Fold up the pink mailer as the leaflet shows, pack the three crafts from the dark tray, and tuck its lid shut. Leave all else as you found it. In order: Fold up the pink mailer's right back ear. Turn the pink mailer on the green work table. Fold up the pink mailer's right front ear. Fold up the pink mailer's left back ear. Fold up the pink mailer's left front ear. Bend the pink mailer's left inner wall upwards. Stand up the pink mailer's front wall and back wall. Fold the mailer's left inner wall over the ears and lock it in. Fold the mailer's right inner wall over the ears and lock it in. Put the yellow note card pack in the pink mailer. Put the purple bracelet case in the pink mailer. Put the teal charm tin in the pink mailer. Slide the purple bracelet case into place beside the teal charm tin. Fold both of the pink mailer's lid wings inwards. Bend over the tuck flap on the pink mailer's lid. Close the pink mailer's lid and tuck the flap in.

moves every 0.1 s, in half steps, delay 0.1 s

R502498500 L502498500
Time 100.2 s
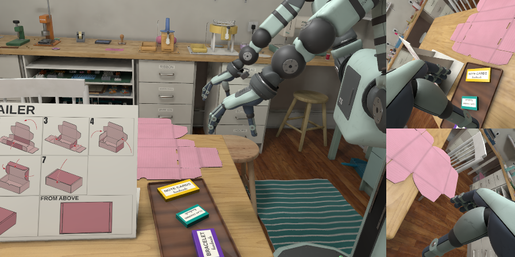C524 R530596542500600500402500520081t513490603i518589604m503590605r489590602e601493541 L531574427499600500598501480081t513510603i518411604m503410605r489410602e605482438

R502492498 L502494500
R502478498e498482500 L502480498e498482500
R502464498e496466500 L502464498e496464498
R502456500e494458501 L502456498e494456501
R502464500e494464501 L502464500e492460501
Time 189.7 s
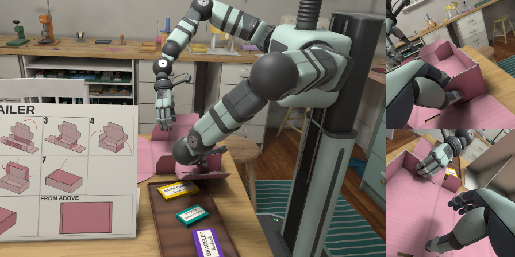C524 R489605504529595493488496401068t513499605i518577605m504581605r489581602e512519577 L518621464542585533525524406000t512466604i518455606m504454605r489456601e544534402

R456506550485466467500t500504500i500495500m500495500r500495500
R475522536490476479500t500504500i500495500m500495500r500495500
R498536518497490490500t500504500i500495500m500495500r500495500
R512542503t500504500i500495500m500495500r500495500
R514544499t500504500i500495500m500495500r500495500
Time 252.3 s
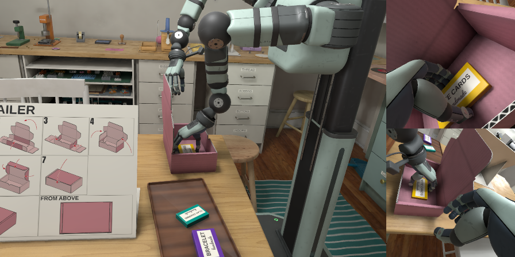C524 R495587537524597490458500409027t513520604i518559605m503559605r489559602e520482588 L503625491500600499598500519054t513496604i517429605m503429605r489428602e519522462

Lt500507500i500488500m500488500r500491500
Lt500505500i500488499m500488500
Li500495500m500491500
Li500501500m500495500
Li500503500
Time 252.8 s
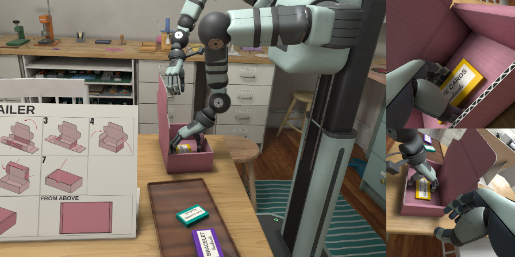C524 R495588537524597490458500409027t513520604i518559605m503559605r489559602e520482588 L503625491500600499598500519074t513503604i518416605m503416605r489418602e519522462

L504470500m500499500
L508426499m500501500
L516404479m500504500
L528406449m500504500
L535426421m500503500
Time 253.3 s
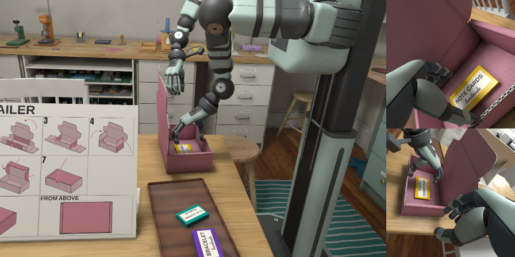C524 R495588537524597490458500409027t513520604i518559605m503559605r489559602e520482588 L506610488500600500598500519072t513503604i518419605m503417605r489418602e518513460

L539448398e512450411
L538468386e520468388
L536476382e536476362
L532484387e559478344
L527490391e586476338
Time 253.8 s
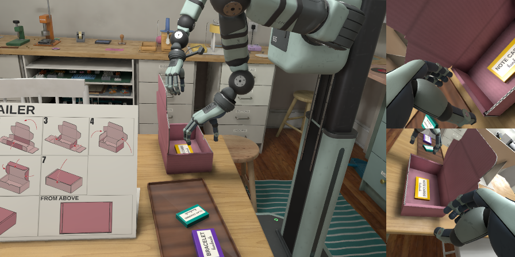C524 R495587536524597490458500409027t513520604i518559605m503559605r489559602e520482588 L515599461500600500598500519071t513503605i518419605m503419605r489418602e523500435

L521492396e615472343
L517494400500500500500e634480360
L513496400500500500500e644494381
L509498393e660512398
L508502383e660522422
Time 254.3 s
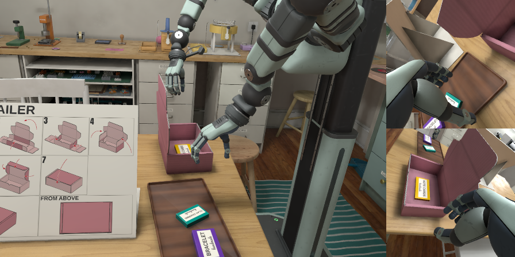C524 R495587536524597490458500409027t513520604i518559605m503559605r489559602e520482588 L520598433501600499598499520071t513503605i518419605m503419605r489418602e554494397

L506508381e625514455
L501512379e573498484
L497518378498500500500
L493524380
L489542393
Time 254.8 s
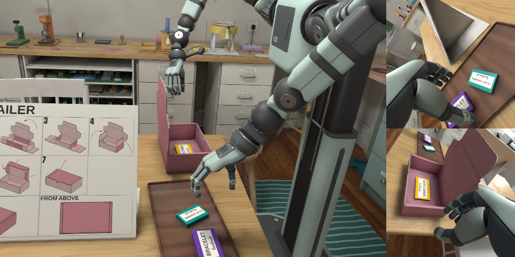C524 R495587536524597490458500409027t513520604i518559605m503559605r489559602e520482588 L520601401500600500598500519071t513503605i518419605m503419605r489418602e582496386

L488562409e521578482
L493550442
L500520476
hold
hold
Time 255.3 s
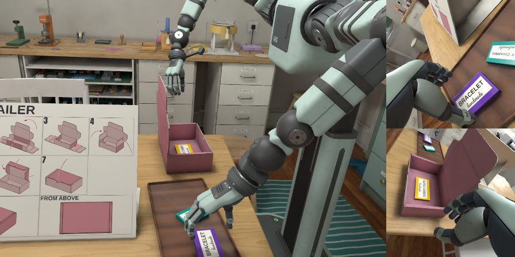C524 R495587536524597490458501409027t513520604i518559605m503559605r489559602e520482588 L518612385501600500598499519071t513503605i518419605m503419605r489418602e585507384

L502496504
Lt500499500i500501500m500501500r500501500
L502512504
L503530508
Re498502496 L505540508e486534499
